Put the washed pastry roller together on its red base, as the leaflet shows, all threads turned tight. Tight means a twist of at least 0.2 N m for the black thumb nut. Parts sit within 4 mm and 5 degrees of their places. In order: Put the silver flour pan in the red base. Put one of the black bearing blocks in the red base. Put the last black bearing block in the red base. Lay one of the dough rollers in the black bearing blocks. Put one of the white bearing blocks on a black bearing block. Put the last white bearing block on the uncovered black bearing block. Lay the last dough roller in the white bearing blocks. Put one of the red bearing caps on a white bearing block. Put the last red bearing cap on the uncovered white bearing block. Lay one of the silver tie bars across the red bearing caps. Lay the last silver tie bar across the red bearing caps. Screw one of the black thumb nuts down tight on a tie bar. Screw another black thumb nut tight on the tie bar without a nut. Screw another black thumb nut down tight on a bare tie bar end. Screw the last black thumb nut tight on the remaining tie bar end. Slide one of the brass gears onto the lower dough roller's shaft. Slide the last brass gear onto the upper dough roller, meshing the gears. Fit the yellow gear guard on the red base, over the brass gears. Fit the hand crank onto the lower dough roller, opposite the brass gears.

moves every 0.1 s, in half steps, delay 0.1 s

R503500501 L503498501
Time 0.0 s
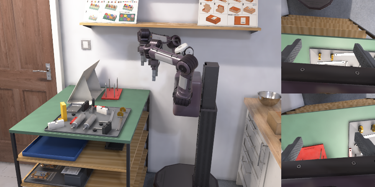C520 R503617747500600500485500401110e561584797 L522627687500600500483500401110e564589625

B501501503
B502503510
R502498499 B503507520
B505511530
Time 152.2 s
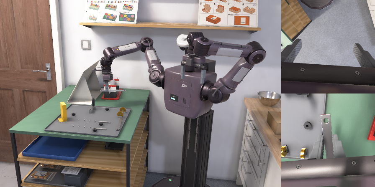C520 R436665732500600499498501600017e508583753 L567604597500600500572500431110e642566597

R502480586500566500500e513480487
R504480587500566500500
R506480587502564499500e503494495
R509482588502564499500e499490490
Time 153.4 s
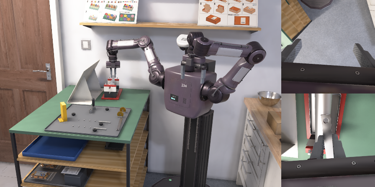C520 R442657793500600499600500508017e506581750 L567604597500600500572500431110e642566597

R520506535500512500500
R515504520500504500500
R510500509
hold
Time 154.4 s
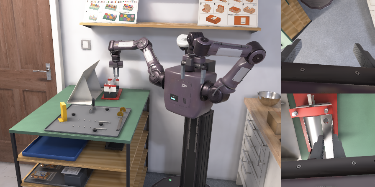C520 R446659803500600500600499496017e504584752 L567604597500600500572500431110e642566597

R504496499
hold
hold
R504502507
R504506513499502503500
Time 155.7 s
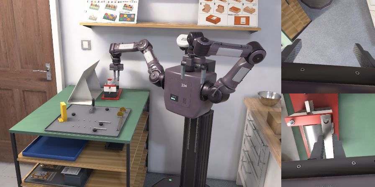C520 R447666806499600499600500495017e505587755 L567604597500600500572500431110e642566597

hold
R502502499
R502508499
R504510499
R504508501
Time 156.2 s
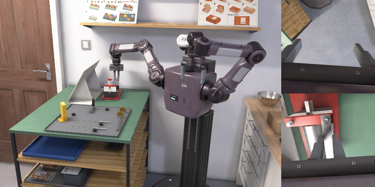C520 R447667806499600500600501495017e505588756 L567604597500600500572500431110e642566597

R507504502
R509504503
R506504504
R503504503
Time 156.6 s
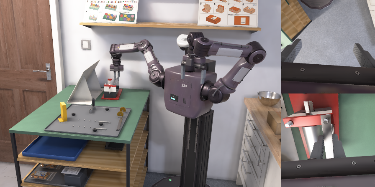C520 R447667806499600500600501496017e506588756 L567604597500600500572500431110e642566597

R498504501
R496504499
R499504498
R506504498
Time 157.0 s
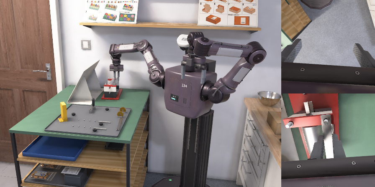C520 R447667806500600499600500495017e504589756 L567604597500600500572500431110e642566597

R509504497
R511504496
R508504497
R503504497
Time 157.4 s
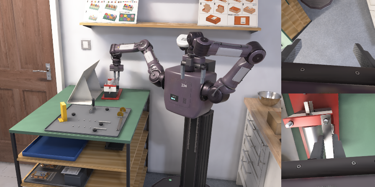C520 R447667806499600499600501495017e506588756 L566604597500600500572500431110e642566597

R499504496
R496504495
R498504494
R505504496
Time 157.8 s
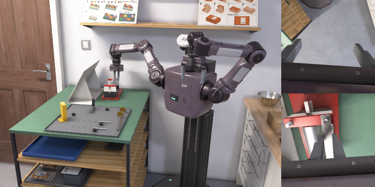C520 R447667806499600500600500495017e505588756 L567604597500600500572500431110e642566597

R509504495500500500500
R511504494
R508504497
R504504499
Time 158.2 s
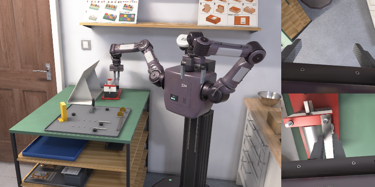C520 R447667806499600500600501495017e506588756 L566604597500600500572500431110e642566597

R503504501
hold
hold
R502506499500500500510
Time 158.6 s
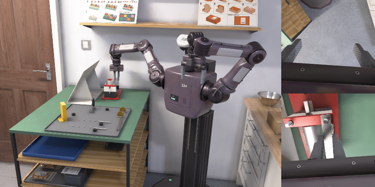C520 R447667806499600500600501495017e505588756 L567604597500600500572500431110e642566597

R502506499500500500508
hold
hold
hold
hold
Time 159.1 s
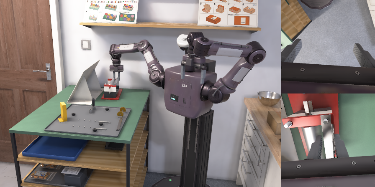C520 R447668806500600500600500495025e505589756 L567604597500600500572500431110e642566597

R503496501
R503488501
R503476497
R501462491
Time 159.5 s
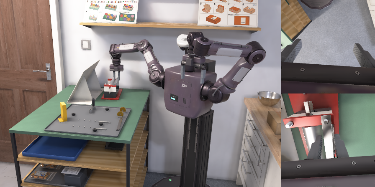C520 R447667806500600500600500495025e505588756 L566604597500600500572500431110e642566597

R501454483
R497458461
R493470437e521466480
R491484417e530470483
